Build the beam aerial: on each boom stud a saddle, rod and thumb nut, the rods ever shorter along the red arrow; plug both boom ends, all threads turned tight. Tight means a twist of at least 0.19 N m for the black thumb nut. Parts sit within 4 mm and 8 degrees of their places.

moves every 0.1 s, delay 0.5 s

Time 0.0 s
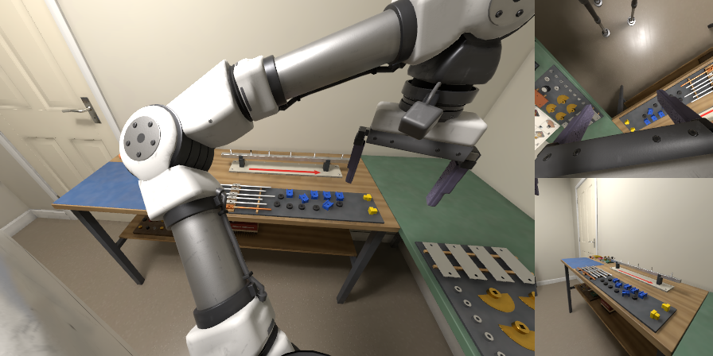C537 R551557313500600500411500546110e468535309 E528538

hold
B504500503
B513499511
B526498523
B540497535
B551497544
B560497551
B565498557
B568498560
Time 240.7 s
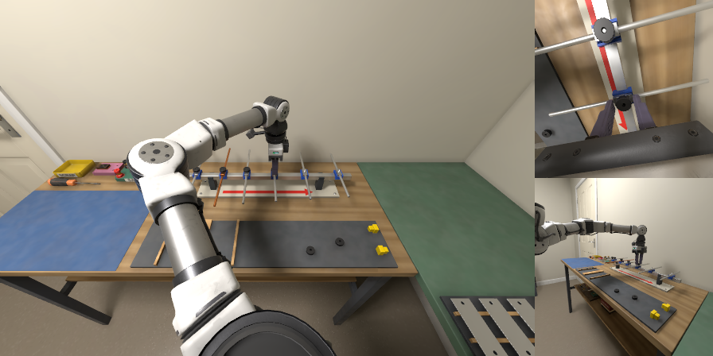C542 R508621392500600500492500600031e452560321 E500542

R500500500500549500500
R500500500501562500500
R500500500501563500500
R500500500501563500500
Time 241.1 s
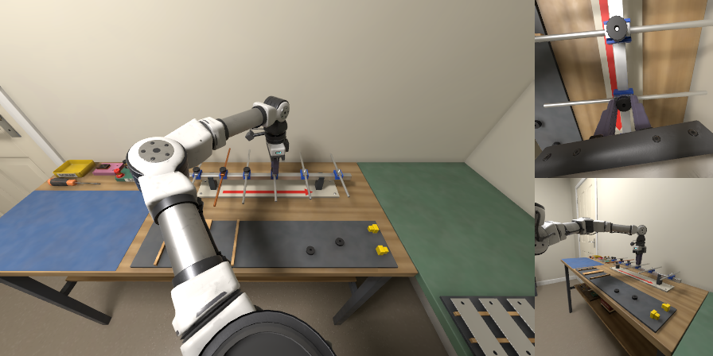C542 R508621392500600500486500599025e452559320 E500542

R500500500501563500500
R500500500501564499500
R500500500501564499500
R500500500501563499500
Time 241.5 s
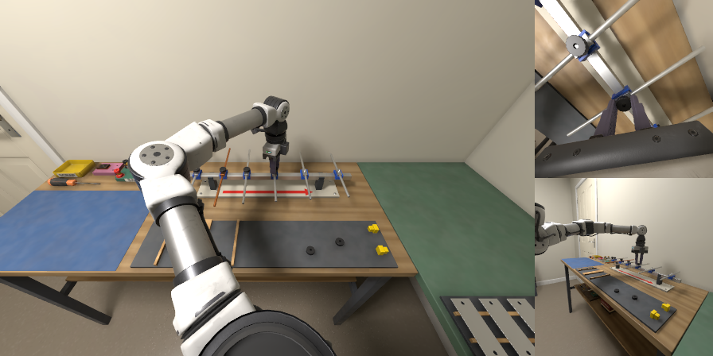C542 R508621392500600499557501582025e452563321 E500542

R500500500501563499500
R500500500501564499500
R500500500501564499500
R500500500501563499500
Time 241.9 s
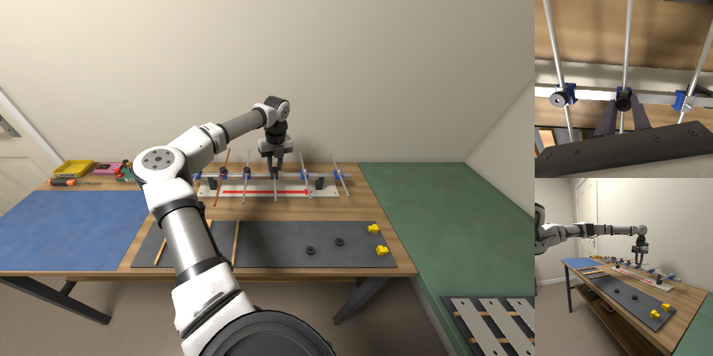C542 R508621392499600499600501507025e452566322 E500542

R499500500500563499500
R499500500500563500500
R499500500501563500500
R500500500501563500500
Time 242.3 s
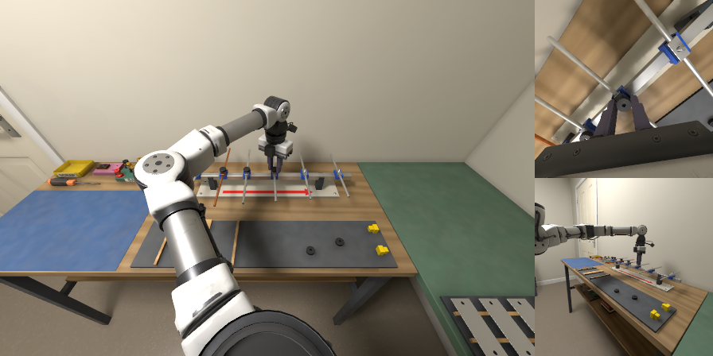C542 R508621392499600500569500428025e451568322 E500542

R500500500501564500500
R500500500501564500500
R499500500501563499500
R499500500501563499500
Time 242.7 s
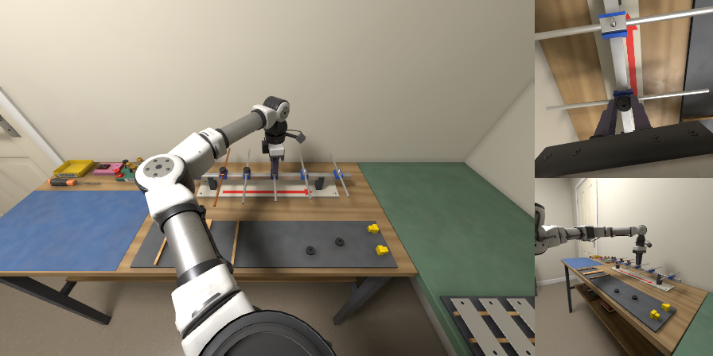C542 R508621392500600500499500400025e451570322 E500542

R499500500501563499500
R499500500501564499500
R499500500501560499510
R499500500501539499508
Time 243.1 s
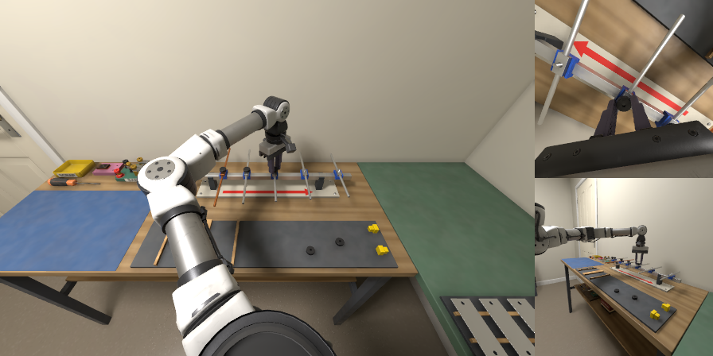C542 R508621392500600499422499437025e451572322 E500542

hold
hold
R499500500500500500500
hold
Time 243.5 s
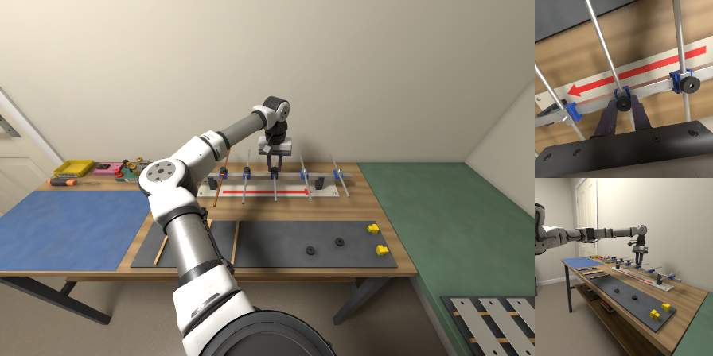C542 R508622392500600499404500529025e451573323 E500542

R501500500500496500500
R500500500500475500500
R500500500500453500500e500500500
R500500500500440500500
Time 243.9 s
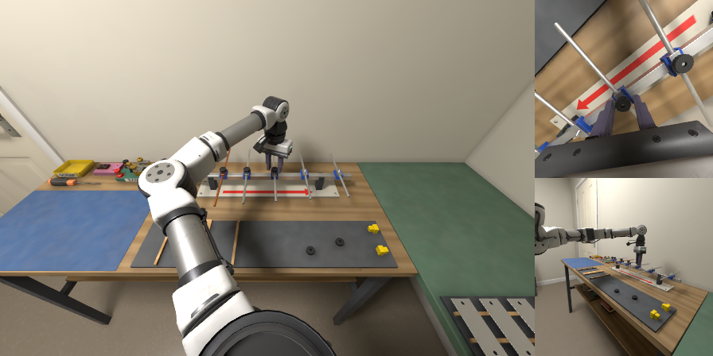C542 R508622392500600500409500542033e451574323 E500542

R501500500499437499500
R500500500499436500500
R500500500499437500500
R500500500500437500500
